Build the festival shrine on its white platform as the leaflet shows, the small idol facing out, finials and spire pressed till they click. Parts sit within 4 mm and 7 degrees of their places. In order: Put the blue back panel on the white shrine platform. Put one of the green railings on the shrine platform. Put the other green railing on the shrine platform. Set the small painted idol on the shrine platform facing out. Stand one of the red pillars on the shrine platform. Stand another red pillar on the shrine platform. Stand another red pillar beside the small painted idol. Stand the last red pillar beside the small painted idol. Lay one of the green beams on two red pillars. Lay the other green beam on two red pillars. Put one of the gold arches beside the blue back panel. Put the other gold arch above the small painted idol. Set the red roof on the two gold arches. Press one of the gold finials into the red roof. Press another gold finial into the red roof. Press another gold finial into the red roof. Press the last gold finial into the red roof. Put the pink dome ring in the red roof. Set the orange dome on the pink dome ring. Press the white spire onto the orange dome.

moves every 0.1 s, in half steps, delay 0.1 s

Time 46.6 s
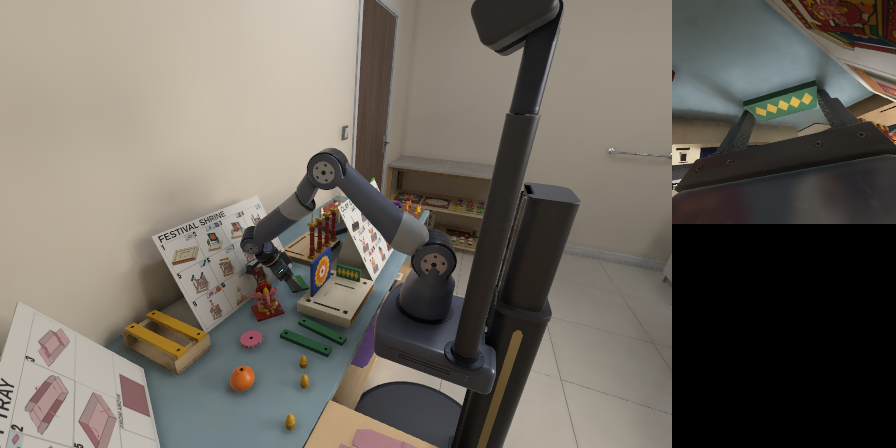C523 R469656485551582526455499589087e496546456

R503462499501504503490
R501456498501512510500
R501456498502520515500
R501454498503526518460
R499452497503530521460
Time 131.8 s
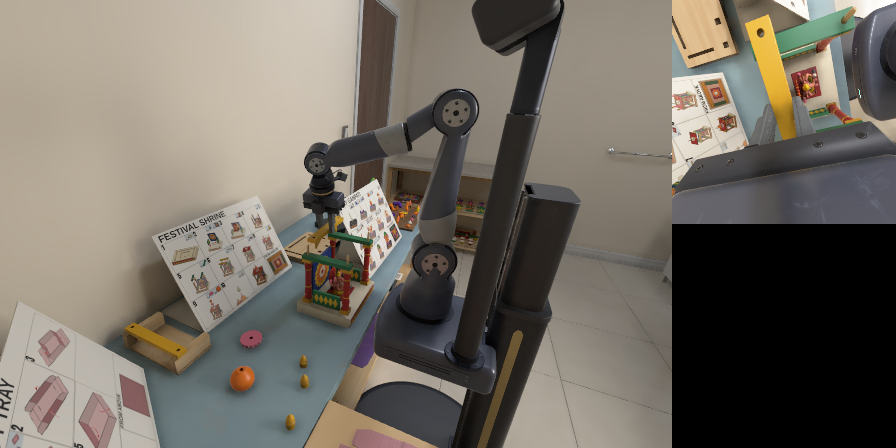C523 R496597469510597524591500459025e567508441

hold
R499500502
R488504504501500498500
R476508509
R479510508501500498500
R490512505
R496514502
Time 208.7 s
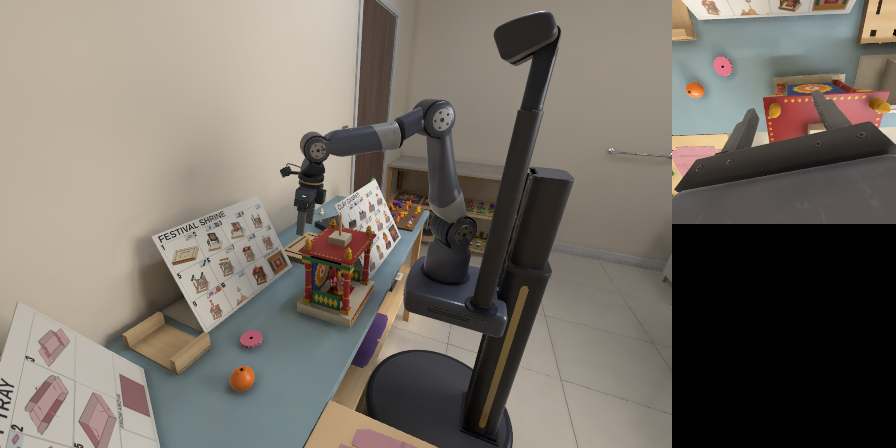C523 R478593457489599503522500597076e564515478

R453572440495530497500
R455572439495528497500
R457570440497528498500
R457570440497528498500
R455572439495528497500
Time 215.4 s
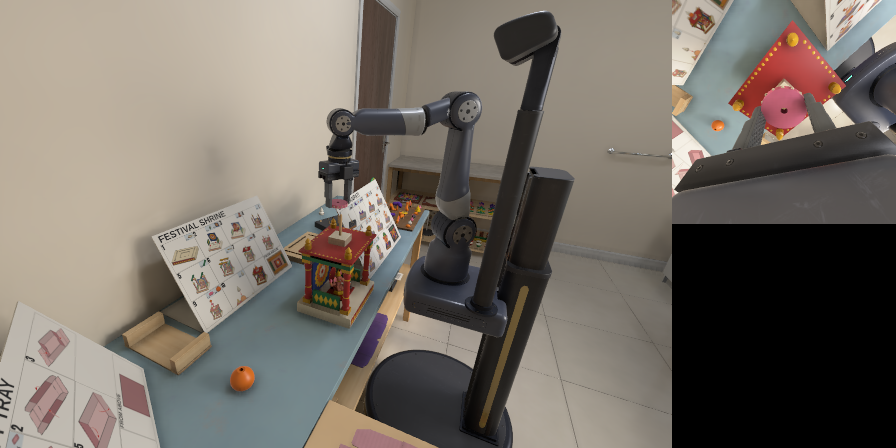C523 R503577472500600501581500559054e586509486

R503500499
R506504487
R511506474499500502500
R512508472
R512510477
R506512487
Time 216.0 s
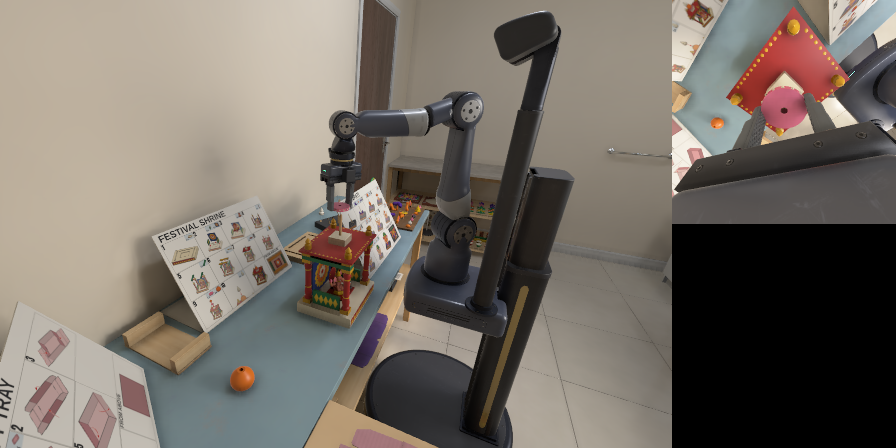C523 R504579467499600500581500559054e587508486

R502514497
R502520501
R502526501
R501534503
R501544503
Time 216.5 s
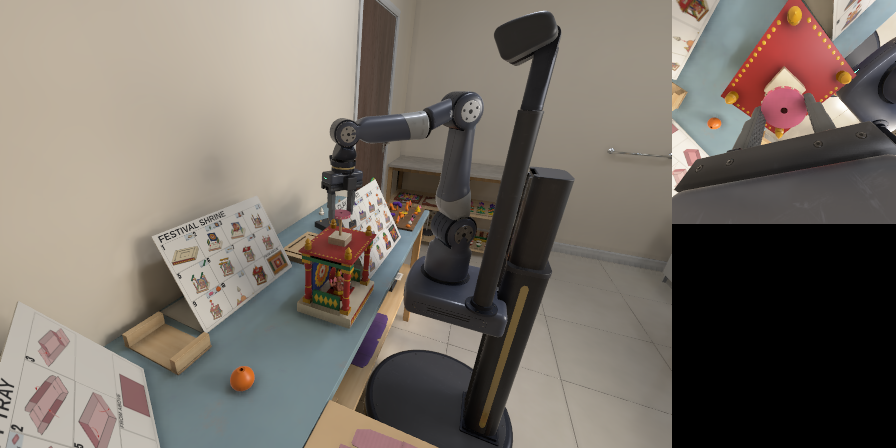C523 R505584465500600500581500559054e586509485

R501548503
R502548501
R502540501
R501530503
R501514503
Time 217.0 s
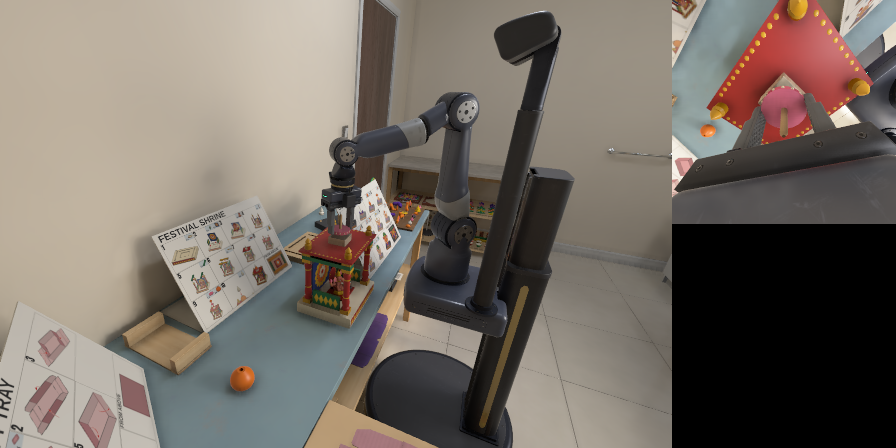C523 R505597465500600500581500559054e583509485

hold
hold
R502502501500500500518
hold
hold
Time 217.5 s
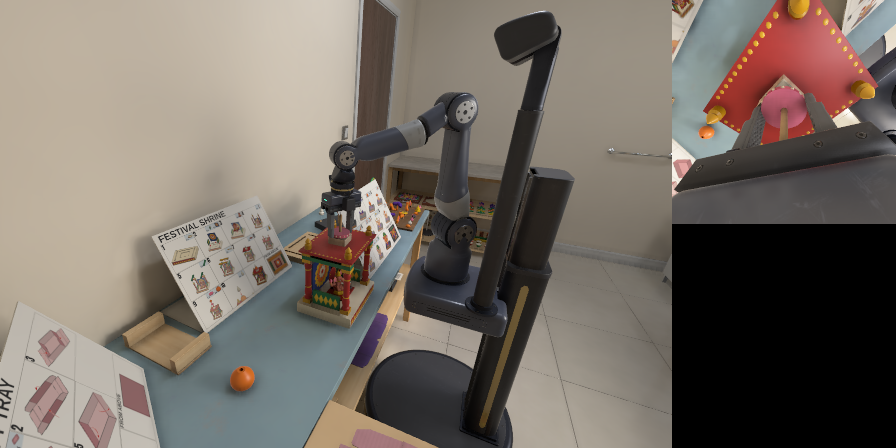C523 R505598465500600500581500559060e582509484

hold
R501486503500502500500
R502464501498504499500
R497456482496510500500
R485466448494518499500
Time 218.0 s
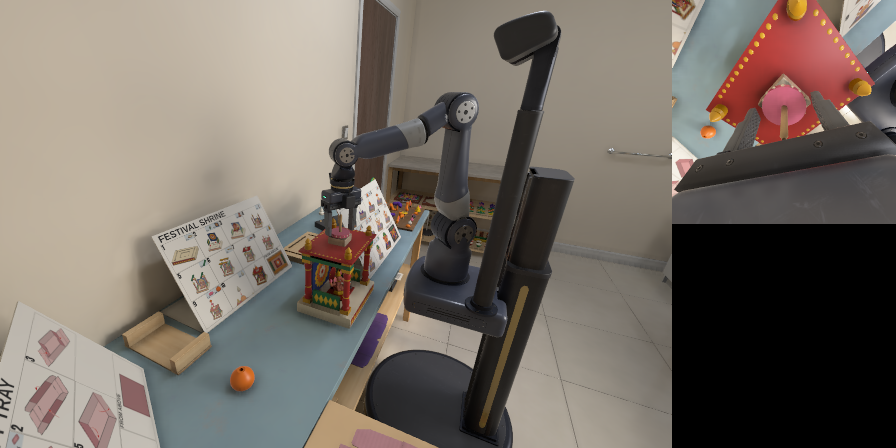C523 R505595465500600500582500557072e583509485

R476484421493524496500
R472498405492526495500
R470508401490526496500
R464514402490526496500
R460522409490526496500
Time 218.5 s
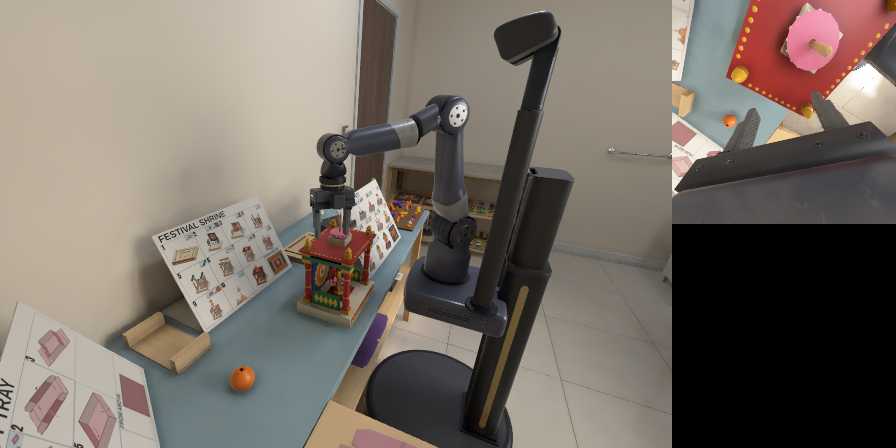C523 R498591444502600493592501538072e574512479

R453534412489528498500
R449542419490528501500
R447548427489526503500
R443554432489524503500
R442558434490526501500
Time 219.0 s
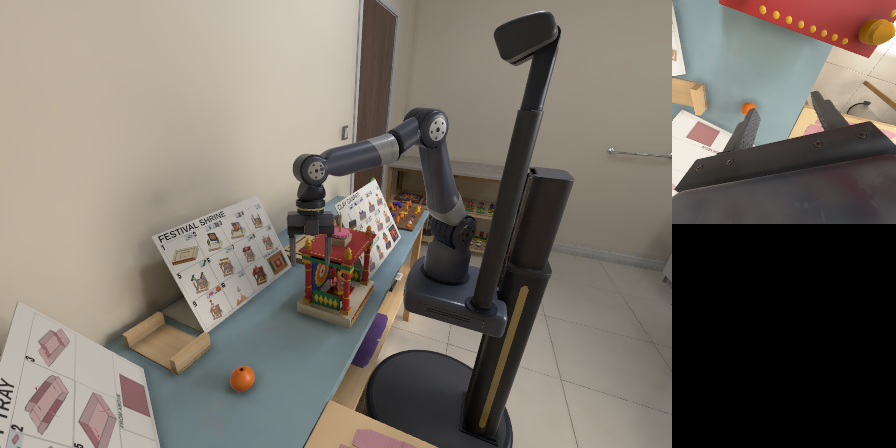C523 R485601420501599485599501514072e558520467

R442556434490526501500
R441556435489526503500
R440558437489526503500
R440558434489526503500
R440556434489526503500
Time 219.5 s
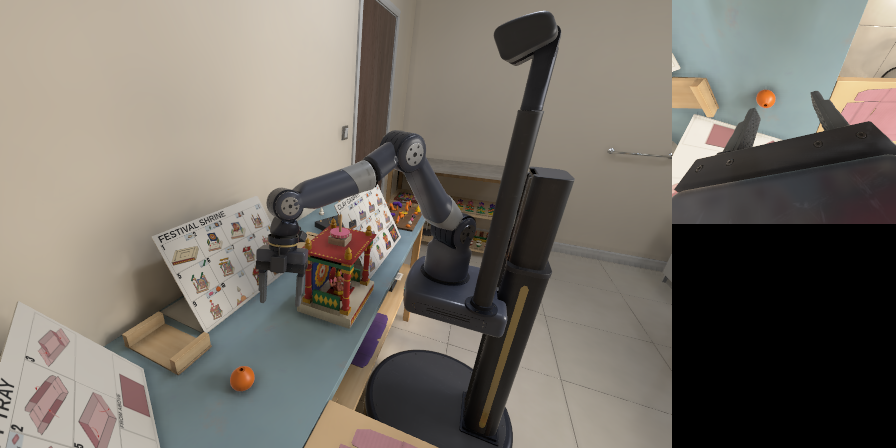C523 R469618402496597477599502489072e542535456

R440556437492526502500
R444560439492526502500
R448564444489526503500
R462562462491520504500
R483556485494512501500
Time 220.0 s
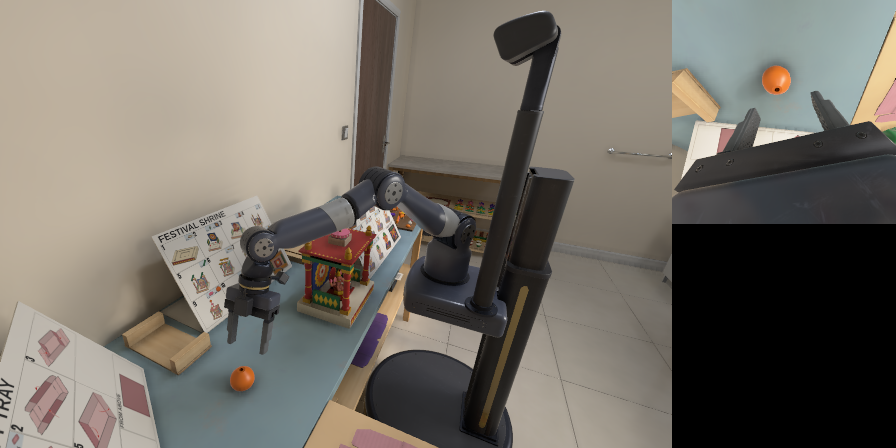C523 R453635384489595471593500465072e530557445

R497540498496506502500
R501518503
R501502503
hold
hold
R500518504
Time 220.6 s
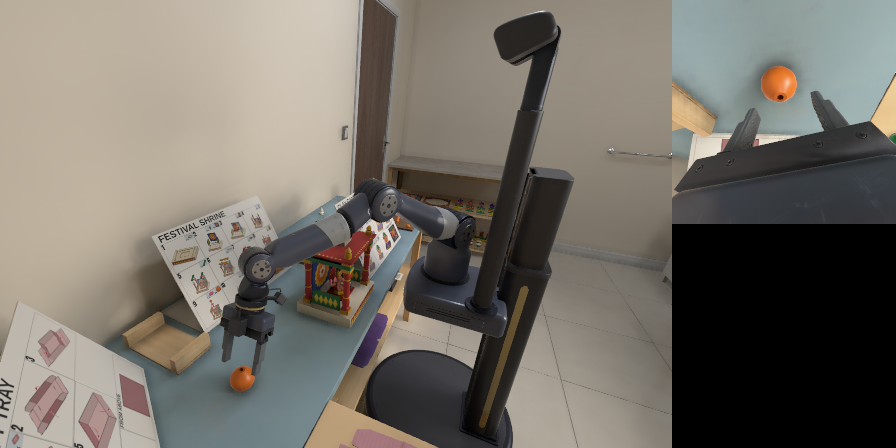C523 R451644382486594469591500459072e528562443

R499540506
R500546504
R499538502
R501530503
R502520501
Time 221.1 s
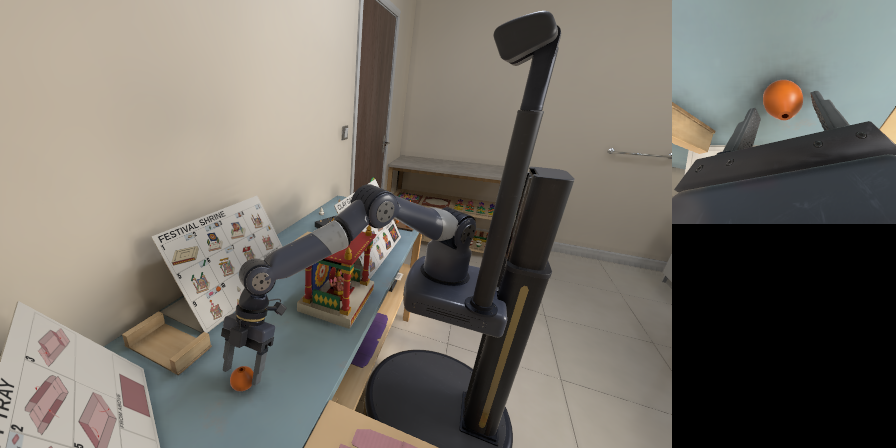C523 R450653383486594469591500459072e526567443

R502510501
R502502501
hold
R502496501500500500460
R502498501500500500460
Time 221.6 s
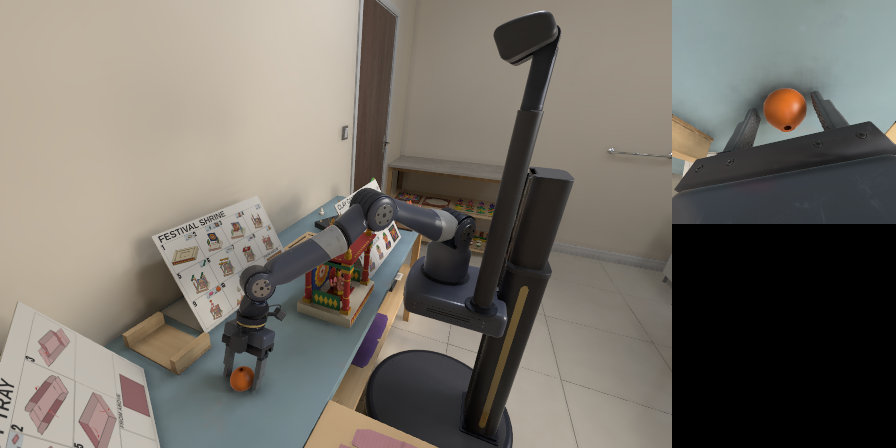C523 R450656383486594469591500459072e526568443

R502498501500500500460
R503498502500500500460
R502498501500500500460
R502498501500500500490
R502494501500500500490
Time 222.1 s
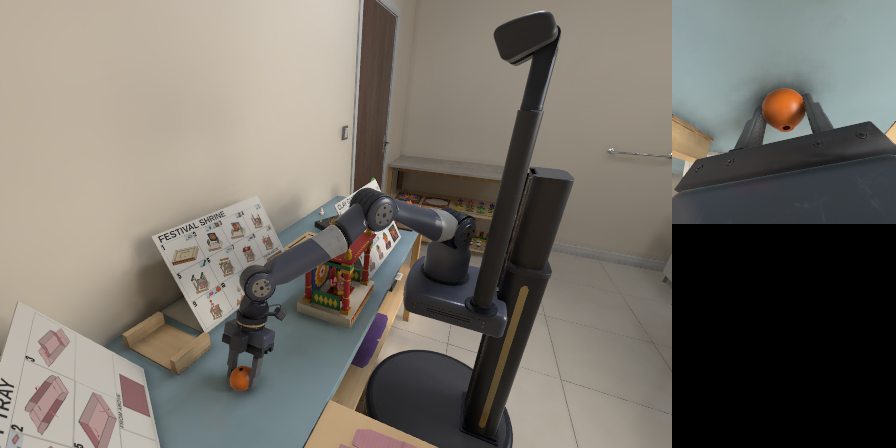C523 R450656383486594469591500459051e526568443

R503474502500496500490
R505448503500492500500
R511426512500486500500
R519414526500480500500
R529416544500478500500
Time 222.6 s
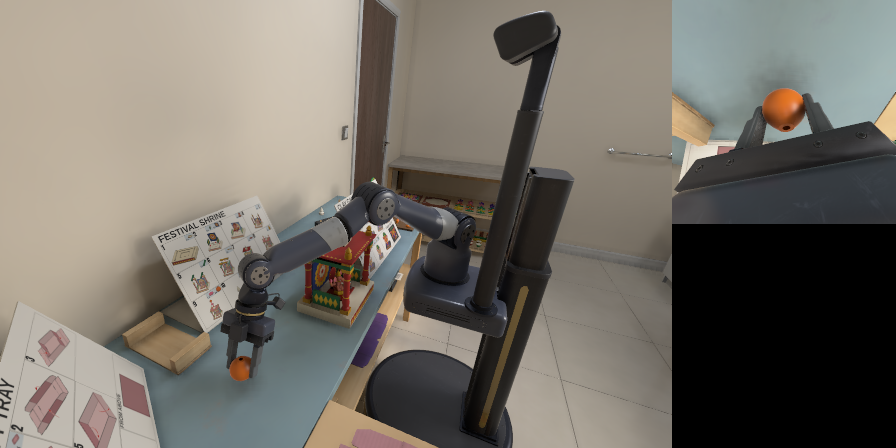C523 R451646384488594468594500465051e527563444

R538424556500480500500
R541428563500480500500
R543428564500478500500
R542430566501478498500
R543430564501480498500
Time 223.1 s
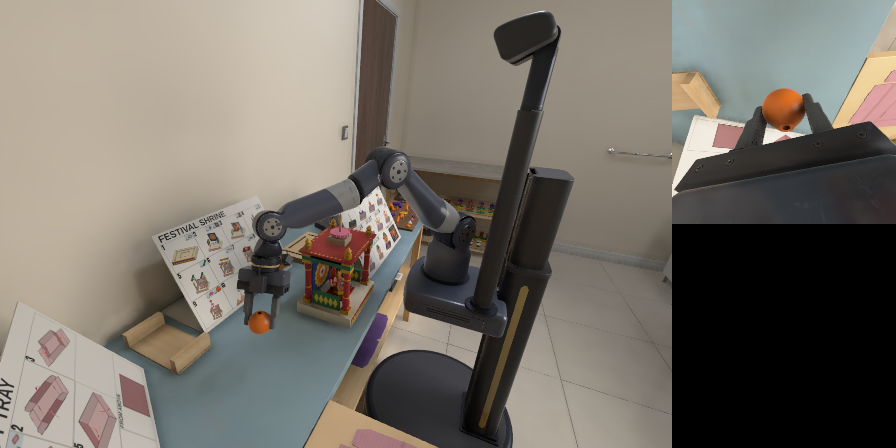C523 R461625398494594466599501485050e536542455

R541430563500480500500
R543430564502478501500
R543432567503478499500
R544434570501478498500
R546438571501480498500
